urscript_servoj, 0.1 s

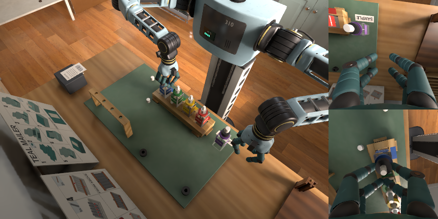R joints 99 38 -104 130 -90 79 103, 328 -82 944, 0 0 -100, -98 21 0, 26, tips 18 -20 131, 19 22 131, -19 7 126, -19 -6 126. L joints 124 80 -117 114 -82 94 128, 410 363 1025, 0 0 -100, -9 100 0, 24, tips 18 20 131, 19 -20 131, -19 -20 131, -19 20 131. Torso joints 705. Base. Camera 793 360 1659, -40 -40 -83, -71 70 1
servoj([1.7356, 0.6561, -1.8234, 2.2603, -1.5695, 1.3706, 1.8042]) # right
rq_move(196) # right
set_thumb([0.018, -0.020, 0.131]) # right
set_index([0.019, 0.022, 0.131]) # right
set_middle([-0.019, 0.007, 0.126]) # right
set_ring([-0.019, -0.006, 0.126]) # right
servoj([2.1642, 1.3957, -2.0417, 1.9868, -1.4380, 1.6380, 2.2295]) # left
rq_move(200) # left
set_thumb([0.018, 0.020, 0.131]) # left
set_index([0.019, -0.020, 0.131]) # left
set_middle([-0.019, -0.020, 0.131]) # left
set_ring([-0.019, 0.020, 0.131]) # left
set_torso([0.705])
set_base([0.000, 0.000, 0.0000])

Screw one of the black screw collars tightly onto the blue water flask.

servoj([1.7316, 0.6591, -1.8216, 2.2457, -1.5684, 1.3737, 2.0400]) # right
rq_move(230) # right
set_thumb([0.018, -0.001, 0.124]) # right
set_index([0.019, -0.008, 0.118]) # right
set_middle([-0.019, -0.006, 0.120]) # right
set_ring([-0.019, 0.007, 0.120]) # right
set_base([0.000, 0.000, -0.0001])
